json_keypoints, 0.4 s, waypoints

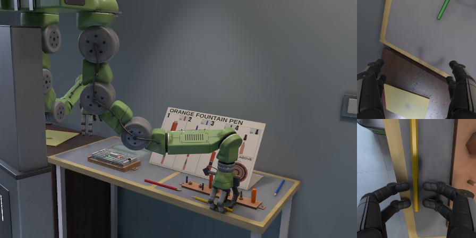R 387 -496 -2, 0 0 -100, 99 13 0, 21, tips 18 -18 130, 18 19 130, -18 19 130, -18 -19 130. L 439 407 102, 26 15 -95, -79 -54 -30, 126, tips 18 74 147, 18 -73 147, -18 -74 147, -18 74 147. Base. Camera -573 -1180 598, 70 67 -23, 70 -72 4
{"right": {"points": [387.1, -495.5, 117.7, 366.7, -498.3, -2.3, 407.2, -493.1, -2.3], "thumb": [18.4, -18.3, 130.4], "index": [18.4, 18.6, 130.2], "middle": [-18.4, 18.5, 130.3], "ring": [-18.4, -18.6, 130.3]}, "left": {"points": [408.4, 388.9, 216.5, 381.5, 368.1, 80.2, 496.9, 446.4, 123.8], "thumb": [18.4, 74.0, 146.8], "index": [18.4, -73.4, 146.7], "middle": [-18.4, -73.7, 146.5], "ring": [-18.4, 73.8, 146.6]}, "base": [0.0, 0.0, 0.000]}

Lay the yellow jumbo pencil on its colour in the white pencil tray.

{"right": {"points": [386.4, -494.7, 117.0, 373.0, -496.6, -3.0, 399.7, -493.2, -3.0], "thumb": [18.4, -12.4, 130.4], "index": [18.4, 10.5, 130.2], "middle": [-18.4, 10.5, 130.3], "ring": [-18.4, -10.6, 130.3]}, "left": {"points": [408.3, 388.8, 216.6, 391.7, 374.9, 84.1, 486.6, 439.4, 120.0], "thumb": [18.4, 58.8, 147.0], "index": [18.4, -55.8, 147.0], "middle": [-18.4, -55.7, 146.9], "ring": [-18.4, 56.2, 147.0]}, "base": [-0.1, 0.0, 0.000]}
